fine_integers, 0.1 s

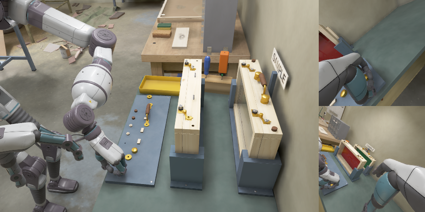R 620 -516 347, 25 15 -96, 84 46 29, 119, tips 21 -14 152, 30 130 154, 6 130 155. L 645 -278 8, 0 0 -100, -96 27 0, 0, tips 24 -46 133, 28 -69 136, 9 -54 85. Base. Camera 952 -829 783, -16 77 -62, 99 15 -6
61973,-51559,34685,15083,25622,3922,11900,2131,-1358,15191,2994,12959,15360,575,13026,15451,64465,-27759,784,-18971,25035,-27,0,2443,-4603,13318,2781,-6887,13580,877,-5422,8542,0,0,0

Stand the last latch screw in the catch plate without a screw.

61998,-51570,34668,15084,25623,3922,11900,2124,-1353,15192,2996,12954,15362,572,13022,15453,64466,-27759,933,-18970,25035,-20,57,2498,-4888,13228,2822,-6608,13468,876,-5418,8411,10,9,-2
